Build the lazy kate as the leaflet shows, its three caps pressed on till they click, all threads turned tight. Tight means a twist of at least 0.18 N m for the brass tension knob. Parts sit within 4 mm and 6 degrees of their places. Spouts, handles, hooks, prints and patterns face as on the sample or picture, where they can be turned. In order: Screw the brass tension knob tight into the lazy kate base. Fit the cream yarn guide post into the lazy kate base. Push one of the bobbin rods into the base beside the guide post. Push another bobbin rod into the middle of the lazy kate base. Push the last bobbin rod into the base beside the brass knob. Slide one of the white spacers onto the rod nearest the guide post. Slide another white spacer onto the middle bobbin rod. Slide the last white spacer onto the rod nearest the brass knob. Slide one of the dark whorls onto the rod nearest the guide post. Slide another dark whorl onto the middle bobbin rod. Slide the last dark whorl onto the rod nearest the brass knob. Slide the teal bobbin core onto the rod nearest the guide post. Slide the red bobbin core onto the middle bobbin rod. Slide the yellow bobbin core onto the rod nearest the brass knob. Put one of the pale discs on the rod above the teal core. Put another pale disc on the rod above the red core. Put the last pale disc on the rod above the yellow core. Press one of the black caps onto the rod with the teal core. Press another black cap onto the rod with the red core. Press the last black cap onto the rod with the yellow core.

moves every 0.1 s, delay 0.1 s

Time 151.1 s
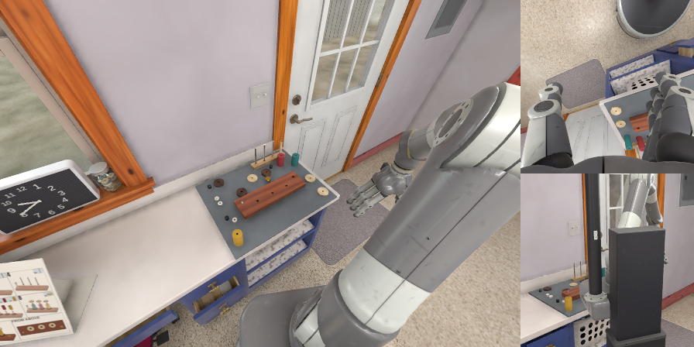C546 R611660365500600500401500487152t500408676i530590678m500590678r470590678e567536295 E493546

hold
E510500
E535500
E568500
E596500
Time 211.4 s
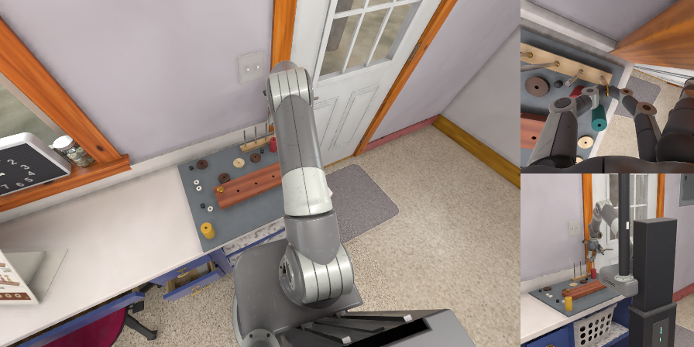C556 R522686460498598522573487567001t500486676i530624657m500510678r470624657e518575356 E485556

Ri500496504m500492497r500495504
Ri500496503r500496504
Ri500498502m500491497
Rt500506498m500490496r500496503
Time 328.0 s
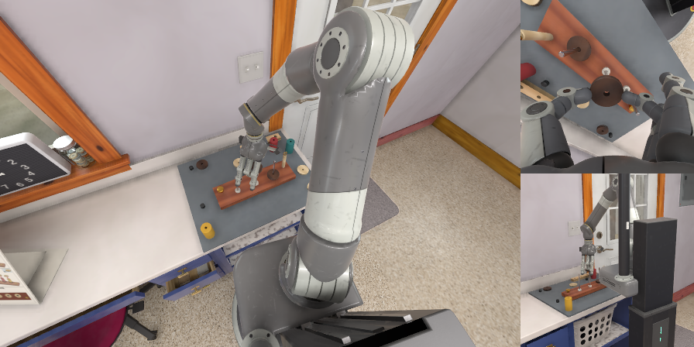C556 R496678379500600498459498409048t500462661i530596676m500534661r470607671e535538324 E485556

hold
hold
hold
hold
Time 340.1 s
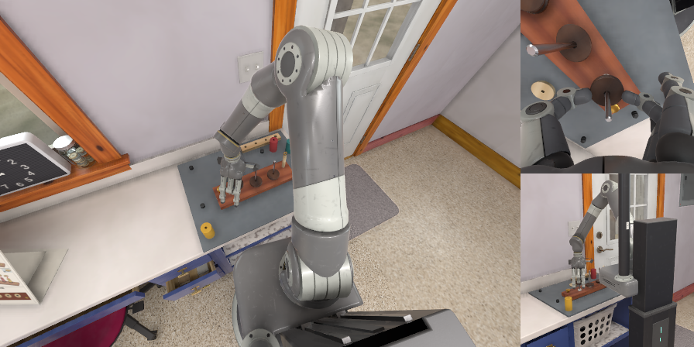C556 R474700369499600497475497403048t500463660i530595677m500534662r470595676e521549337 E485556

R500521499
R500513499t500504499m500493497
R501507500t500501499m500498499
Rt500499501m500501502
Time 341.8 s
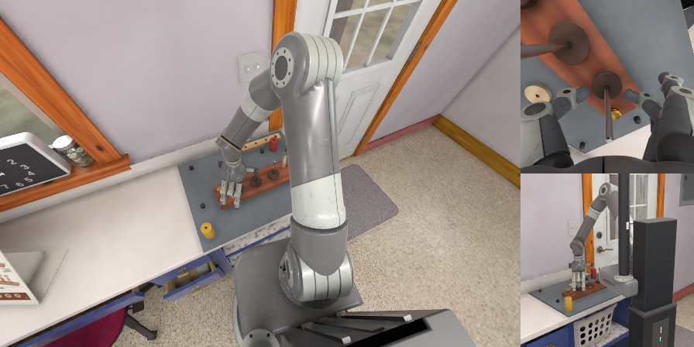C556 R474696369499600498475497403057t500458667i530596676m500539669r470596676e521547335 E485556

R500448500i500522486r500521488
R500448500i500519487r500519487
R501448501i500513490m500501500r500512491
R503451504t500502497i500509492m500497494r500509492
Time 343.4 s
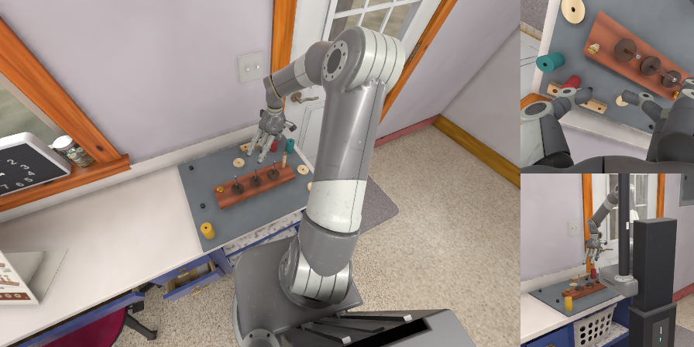C556 R517676413498600497436496424046t500463662i530622659m500533662r470622659e544550338 E485556

R534519535500510500500
R534519535501510500500t500498499
R534519534501510499500i500501499
R531520532501510499500r500501499
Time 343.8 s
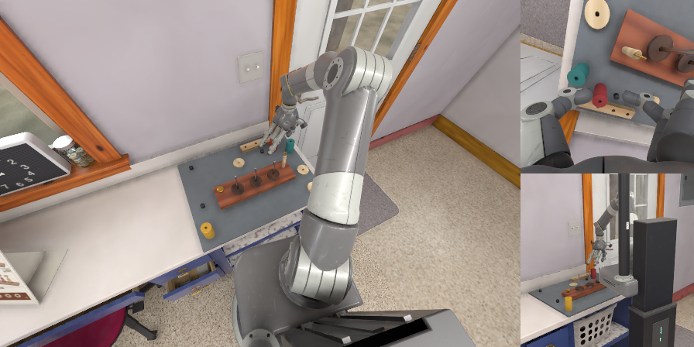C556 R534685430497600496423496436050t500463660i530625657m500536662r470624657e548563348 E485556

R524522527501508500500
R517523518501505500500
R509520509501503500500
R502514503
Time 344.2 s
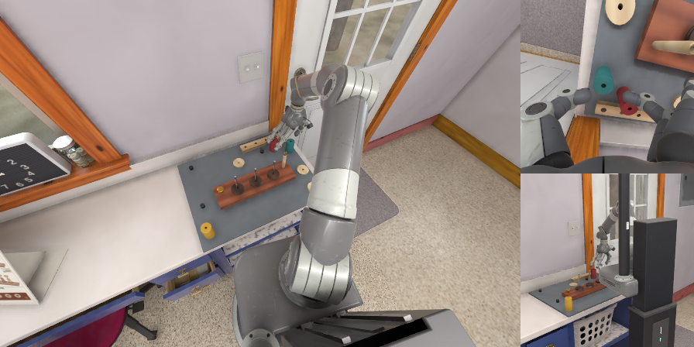C556 R540695437497600497419495442050t500462660i530624657m500536662r470625657e551574354 E485556

R500507501
hold
hold
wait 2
R500507500
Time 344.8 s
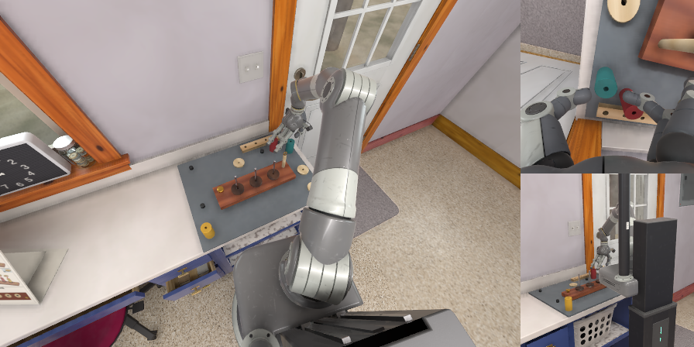C556 R540696437497600497419496442050t500462660i530624657m500536662r470625657e551575355 E485556

R499516500
R499522500
R500522499
R501517499
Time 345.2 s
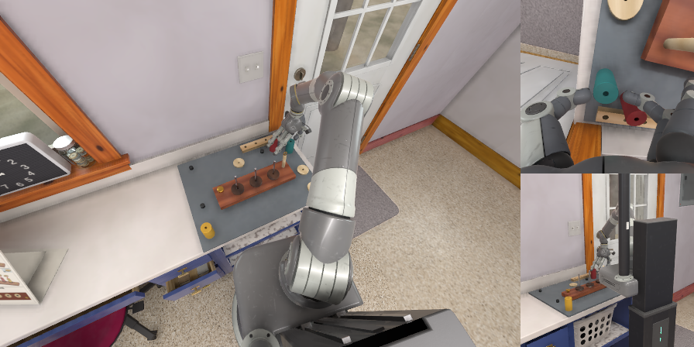C556 R540704437497600497419496442050t500462660i530624657m500536662r470625657e551580357 E485556

R500512500
R500506500
R500502500
hold
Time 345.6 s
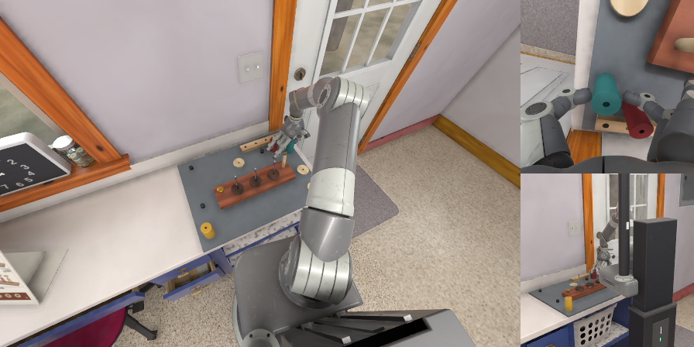C556 R540707437497600497419496442050t500462660i530624657m500536662r470625657e551582358 E485556

Rt500504498m500496498
Rt500505498m500495498
hold
Rm500497499
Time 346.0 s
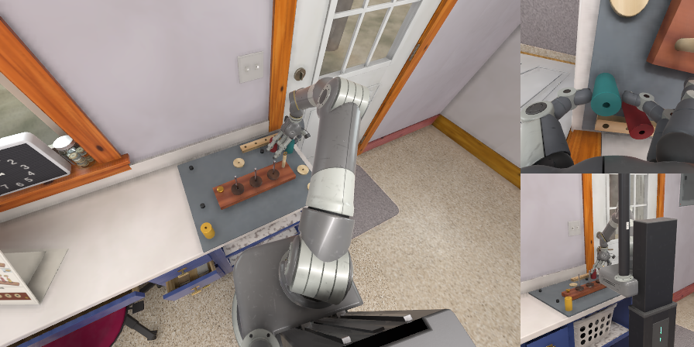C556 R540707437497600497419496442044t500465659i530624657m500532661r470625657e551582358 E485556

Rm500495500
Rt500502500m500495500
Rt500503500m500499500
Rt500506498i500497503m500496497r500497503
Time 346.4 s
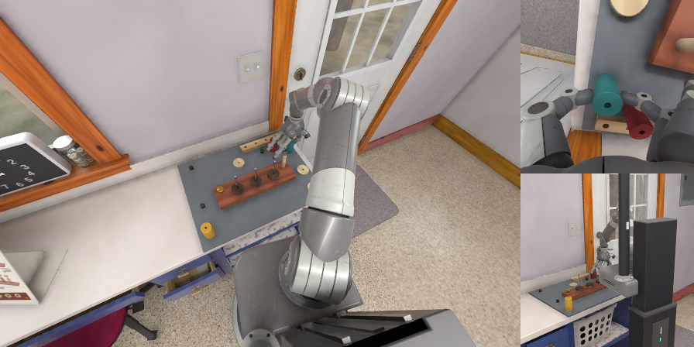C556 R540707437497600497419496442039t500467658i530624657m500529661r470625657e551582358 E485556

Rt500509497i500493506m500491495r500493506
Rt500510496m500486494r500493506
Ri500492506r500492506
Ri500492506r500492506
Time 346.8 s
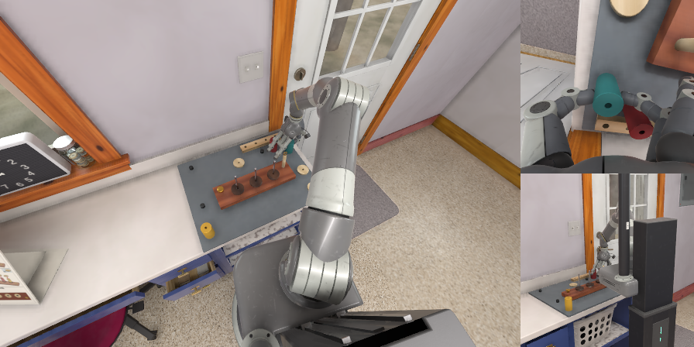C556 R540707437497600497419496442037t500469657i530617664m500530659r470617663e551582358 E485556

Ri500492506r500492506
Ri500492505r500492505
Ri500492505r500492505
R500498500i500492505r500492505
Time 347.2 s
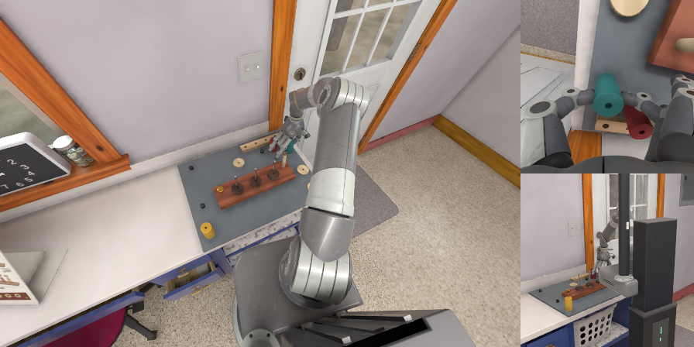C556 R540707437497600497419496442037t500470657i530608669m500530659r470608669e551582358 E485556

R500490499i500492505r500492505
R499479497500502500500i500492505r500492505
R494467489500506500500
R490459482500511500500
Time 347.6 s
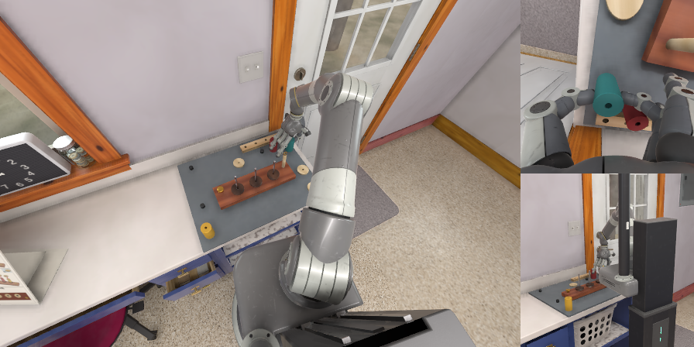C556 R539699435497600498416496445037t500470658i530599675m500530659r470599675e551575355 E485556

R487455477500513500500
R486455475500514500500i500500499
R486456475499515500500
R486458474499516500500
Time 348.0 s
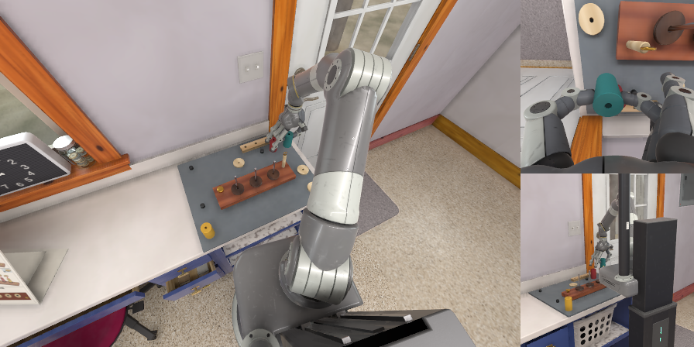C556 R533679425497600500407497464036t500470657i530598675m500530659r470598676e547556343 E485556

R485464472499516500500i500497501r500500499
R484470470499517500500
R483480470499518500500
R482488470499518501500r500497501
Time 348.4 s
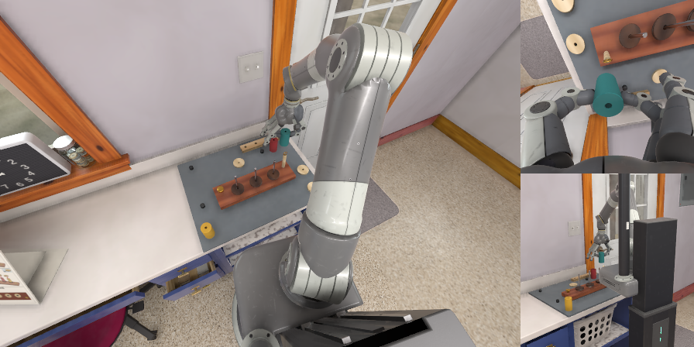C556 R525666410496600501400497494036t500470657i530595676m500530659r470598675e541543330 E485556

R483494470499517501500
R485496472499517500500
R486497475499515500500
R488498479499512500500
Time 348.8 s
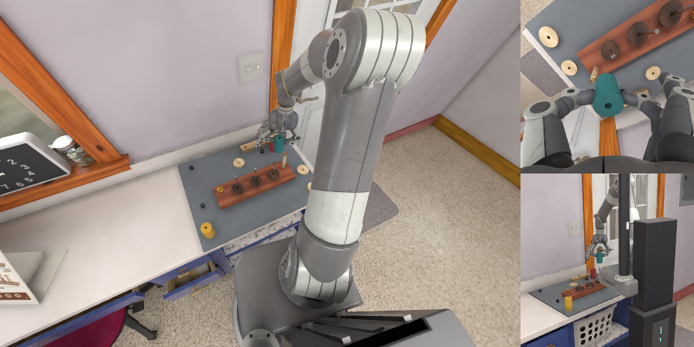C556 R519664399496600501401496516036t500470657i530595676m500530659r470595676e537536321 E485556

R492500485499508500500
R495501491499505500500
hold
hold
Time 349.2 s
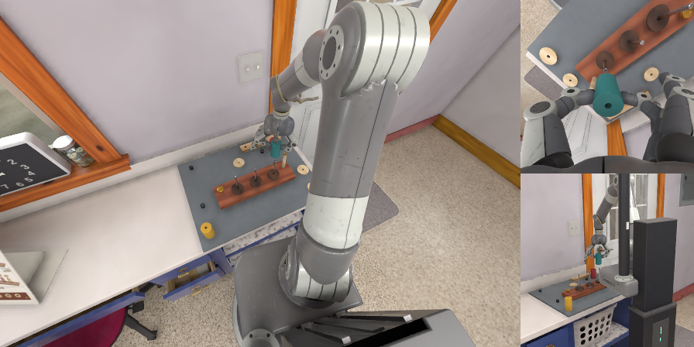C556 R517664395496600501403496525036t500470657i530595676m500530659r470595676e535534318 E485556

R501500500
hold
hold
hold
R499503494
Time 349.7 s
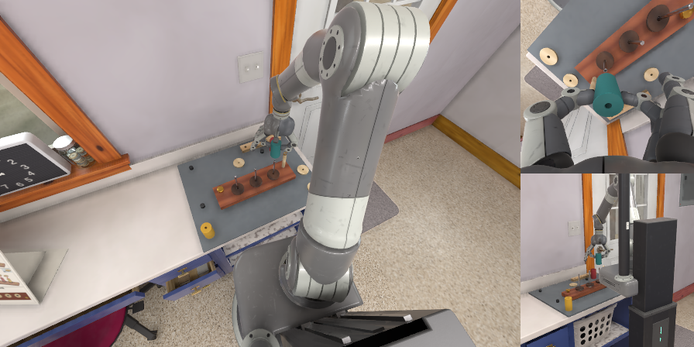C556 R517665395496600500403496524036t500470657i530595676m500530659r470595676e535534318 E485556

R499507488
R499507487
R499505490
R500505495
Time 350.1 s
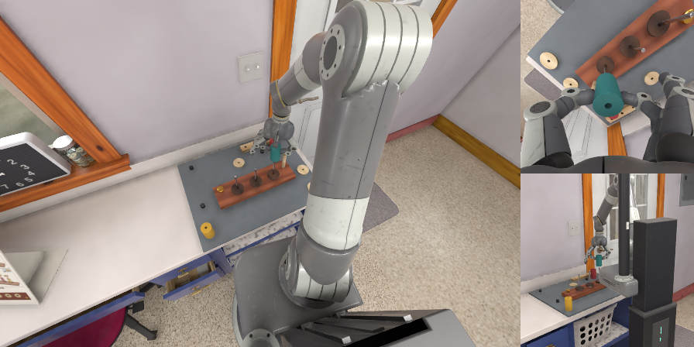C556 R516667390496600501403496524036t500470657i530595676m500530659r470595676e535533317 E485556

R500504498
R500504500
R500504500
R500504500
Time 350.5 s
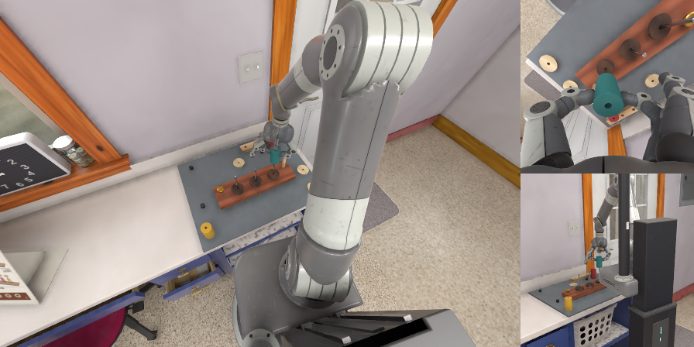C556 R516669390496600500403496524036t500470657i530595676m500530659r470595676e535534318 E485556

R500504500
hold
hold
hold
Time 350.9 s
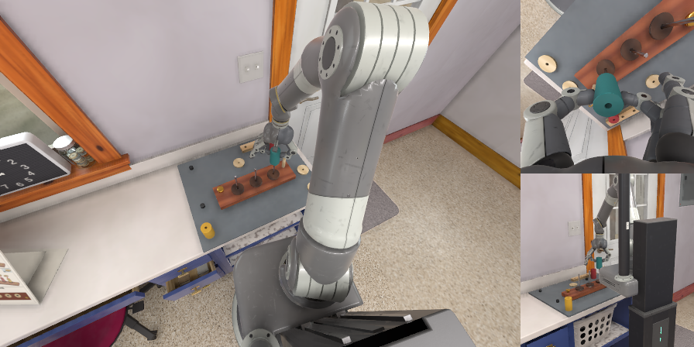C556 R516670390496600500403496524036t500470657i530595676m500530659r470595676e535534318 E485556

R500505500
R500511500
R500519500
R500525500
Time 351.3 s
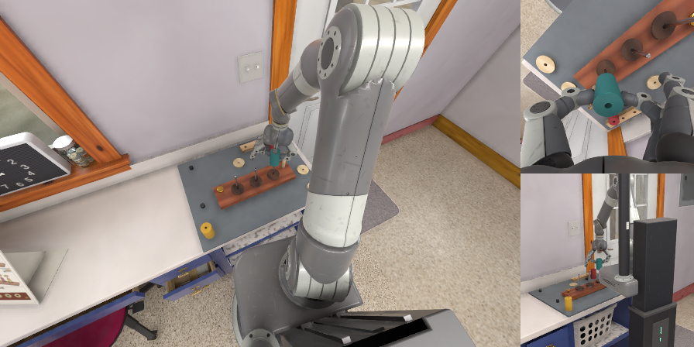C556 R516677390496600500403496525036t500470657i530595676m500530659r470595676e535536321 E485556

R500529500
R500529500
R500528500
R500525500
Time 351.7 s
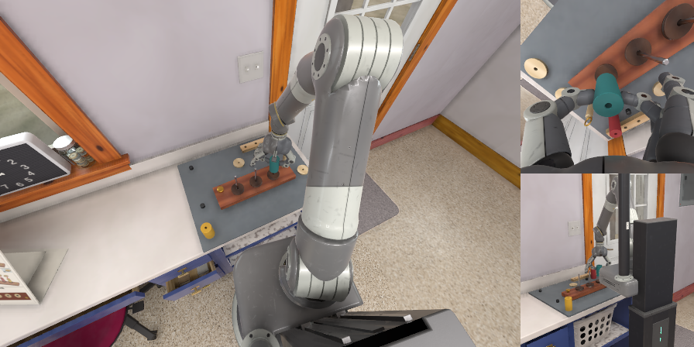C556 R516688390496600500403497525036t500470657i530595676m500530659r470595676e535542330 E485556

R500518500
R500511500t500506498m500490497
R500506499t500502499m500496499
Rt500499500m500501500
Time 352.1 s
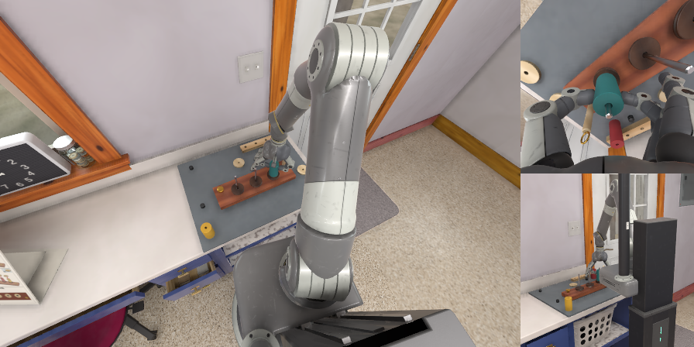C556 R516694390496600500403496525037t500469658i530595676m500530660r470595676e534545333 E485556

R500500500t500498500m500502500
Rt500497500m500503500
Rt500497500
Rt500497500m500502500
Ri500508496r500509496
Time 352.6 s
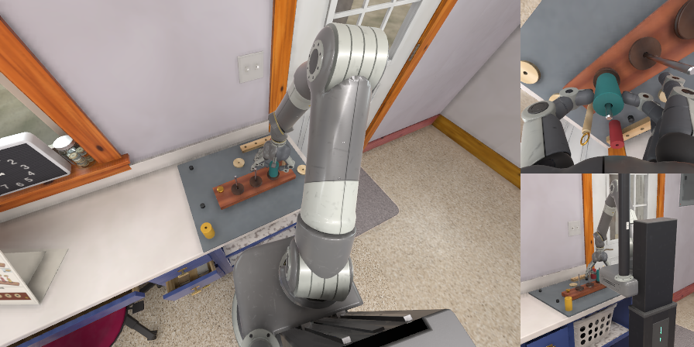C556 R516694390496600500403496524044t500466658i530595676m500533660r470595676e534545333 E485556

Rt500498500i500517491r500517491
Ri500517491r500517491
Ri500516490r500516489
Ri500514489r500514490
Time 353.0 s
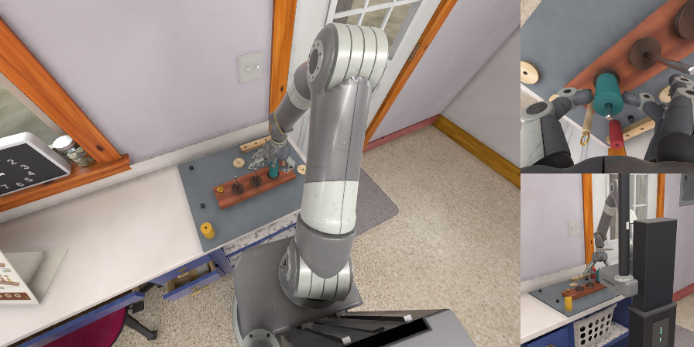C556 R516694390496600500403496524046t500464658i530612667m500534660r470612667e534545333 E485556

Ri500512491r500512491
hold
Ri500504496r500503497
R500498500r500502498
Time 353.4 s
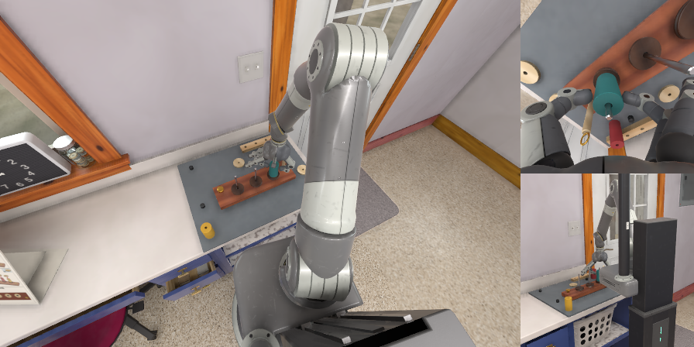C556 R516694390496600500403496524046t500464658i530624658m500534660r470622659e534545333 E485556

R500489500i500501499r500503497
R500478500
R500465500r500504496
R500454500
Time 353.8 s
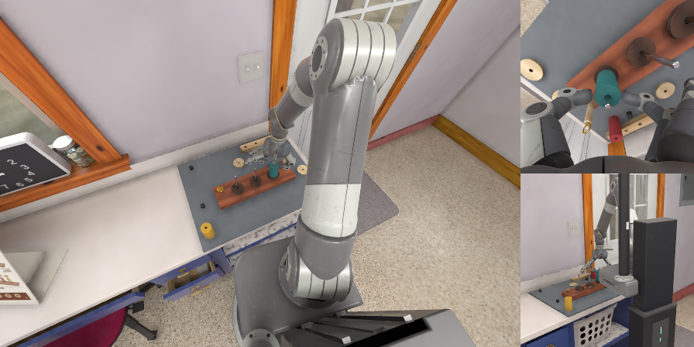C556 R516685390496600501403496524046t500464658i530625657m500534660r470622660e535540327 E485556

R500450503500501500500
R500456508t500498502m500502502
R501481525499501500500
R502508542499502500500t500498502
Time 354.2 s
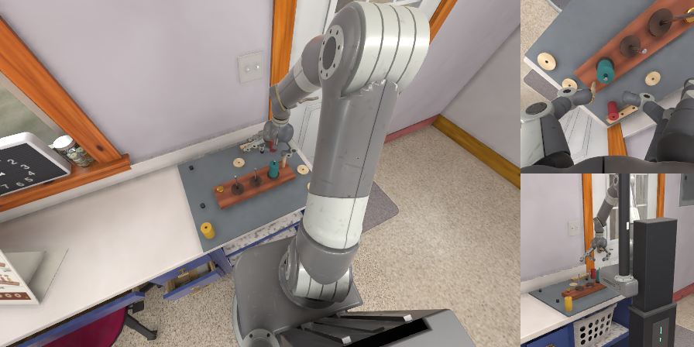C556 R517668395496600502403496525049t500463659i530625657m500535661r470622660e535535321 E485556

R502522550499503500500
R501524549500502500500
R501525545501502500500
R502528544501502500500
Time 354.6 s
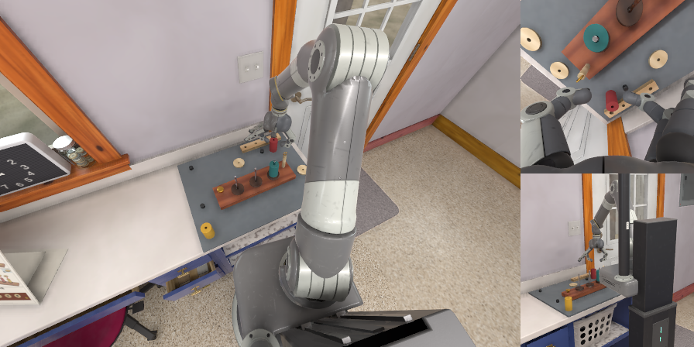C556 R517679418496600500405497530050t500462660i530625657m500536662r470622660e535549338 E485556

R502531544501502500500
R501532542501502500500
R501528536501502500500
R502523530
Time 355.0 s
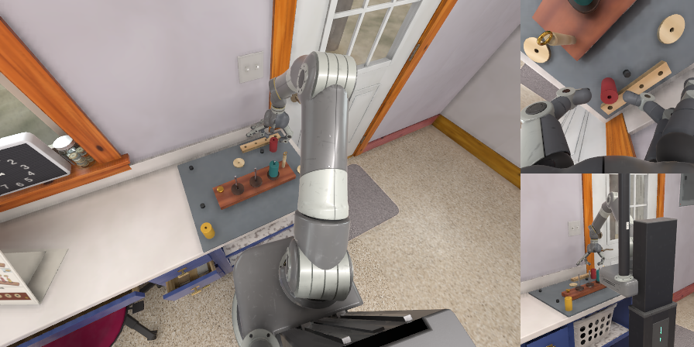C556 R518691433496600500405497532050t500462660i530625657m500536662r470622660e534567352 E485556

R501516521502501500500
R500511513
R500505506
R500501502
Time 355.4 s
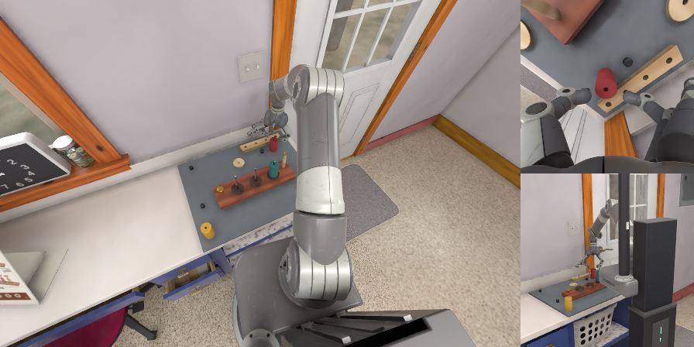C556 R518696440496600501406496533050t500462660i530625657m500536662r470622660e534574357 E485556

hold
hold
hold
R500508500
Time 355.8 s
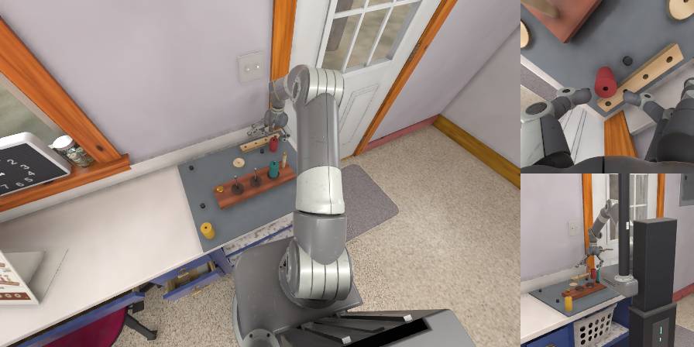C556 R518696440496600501406496533050t500462660i530625657m500536662r470622660e533574357 E485556

R500516501
R500522501
R500522500
R500518500
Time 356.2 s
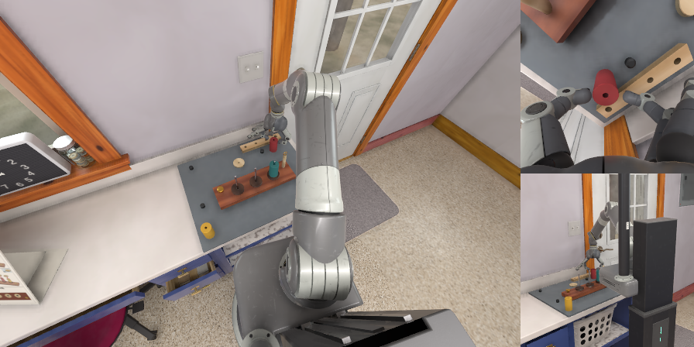C556 R518704440496600501406496533050t500462660i530625657m500536662r470622660e533579359 E485556

R500511500
R500506500
hold
hold
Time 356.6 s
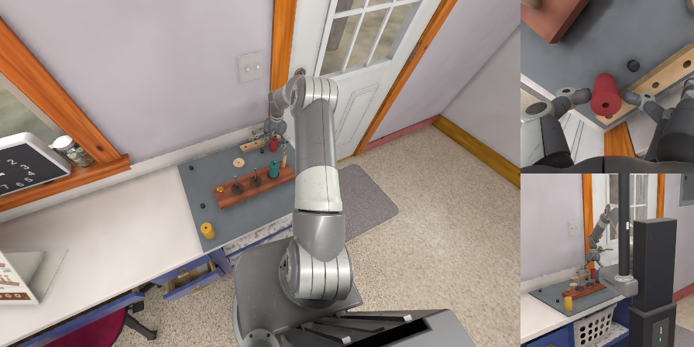C556 R518708440496600501406496533050t500462660i530625657m500536662r470622660e533581360 E485556

Rt500505498m500496498r500503497
Rm500495498
hold
Rm500496499
Rm500495500
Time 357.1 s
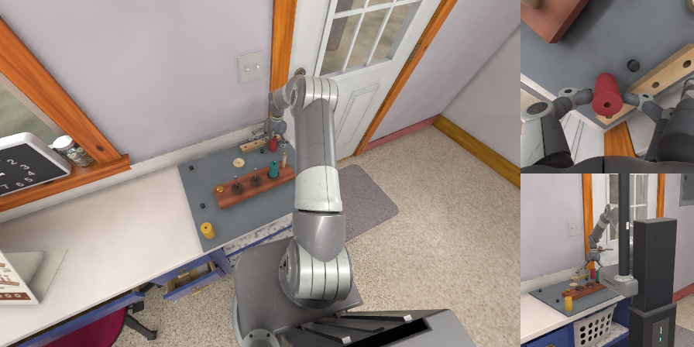C556 R518708440496600501406496533041t500467658i530625657m500531660r470621660e533581360 E485556

Rt500505500m500495500
Rt500504500m500498499
Rt500507498i500495505m500494497r500501499
Rt500509496i500493506m500488494r500497503
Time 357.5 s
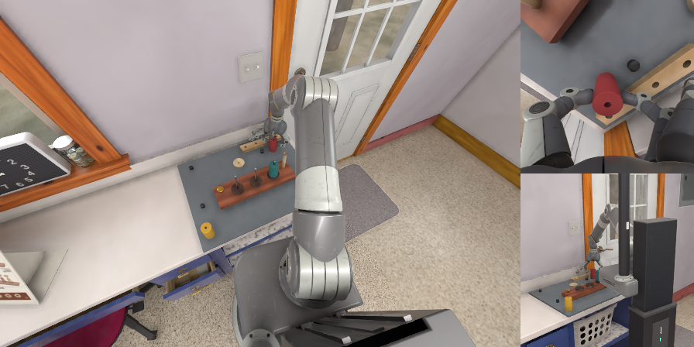C556 R518708440496600501406496533038t500469658i530623658m500530660r470620661e533581360 E485556

Rt500509496i500493506m500486494r500493505
Rt500509497i500492506r500492506
Ri500492506r500492506
Ri500492506r500492505
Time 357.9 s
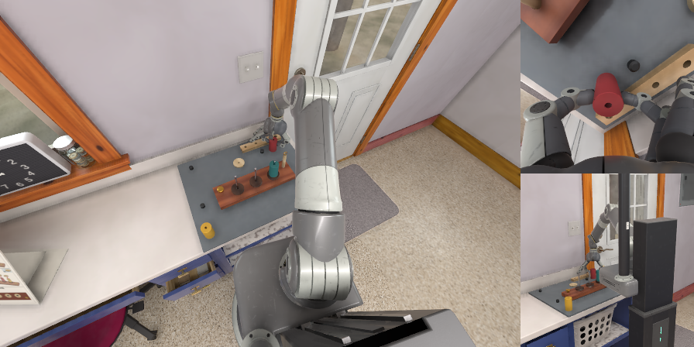C556 R518708440496600501406496533037t500470658i530615665m500530659r470613667e533581360 E485556

Ri500492505r500492505
Ri500492505r500495503
R500498500i500492505r500494503
R500490500i500492505
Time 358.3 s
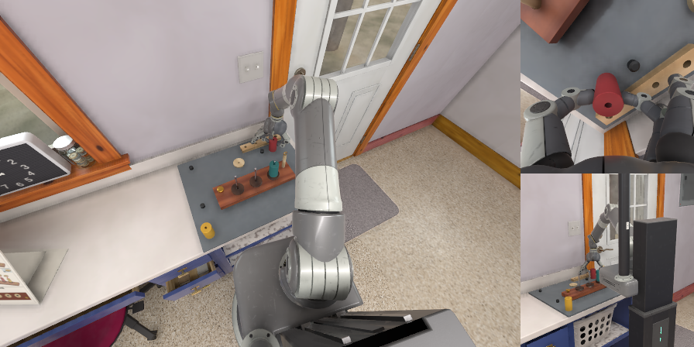C556 R518707440496600501406496533037t500470658i530604672m500530659r470604672e533581360 E485556

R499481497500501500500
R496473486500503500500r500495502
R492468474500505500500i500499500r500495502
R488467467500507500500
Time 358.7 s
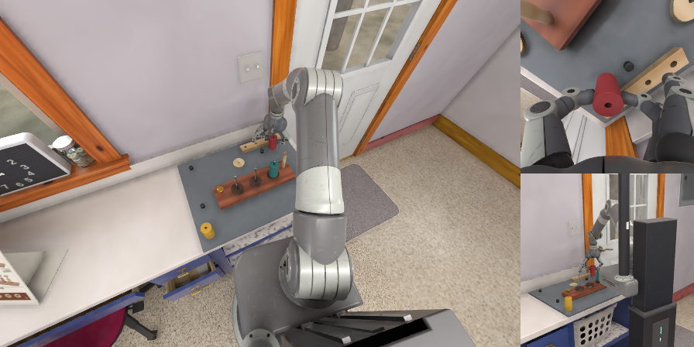C556 R515695433496600502408496538037t500470658i530599675m500530659r470598675e533569354 E485556

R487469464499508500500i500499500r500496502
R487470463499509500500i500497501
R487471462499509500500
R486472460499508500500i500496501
